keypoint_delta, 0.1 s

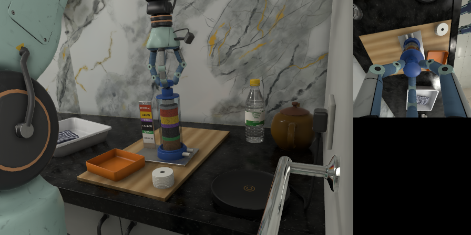R -38 119 802, 0 100 -1, -92 0 -39, 35, tips 0 -25 147, 22 13 147, -22 13 146. Base. Camera 369, -2 28 96, 100 7 0

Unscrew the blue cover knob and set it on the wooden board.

R500499501476501507524500489t500505498i493495498m506497497
